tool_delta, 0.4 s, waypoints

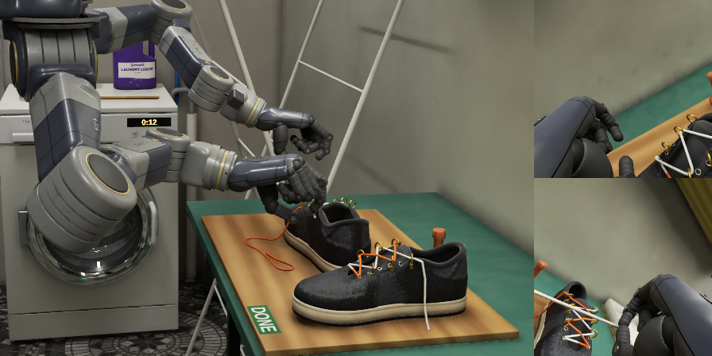R 80 360 1161, 65 76 -11, 76 -65 -3, 0, tips 17 41 107, 19 52 109, 6 45 63, -10 43 56, -22 42 51. L 94 369 1505, 43 89 -15, -90 41 -16, 9, tips 17 -30 107, 17 -65 108, 7 -43 74, -10 -40 66, -21 -39 60. Base. Camera 526, 1 25 97, 100 -3 0

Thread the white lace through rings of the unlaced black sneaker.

R504493502503499499501t501509494i502491494m500500500r500500500l501499501 L500500500t500500500i500500500m500500500r500500500l499500499 B500500500
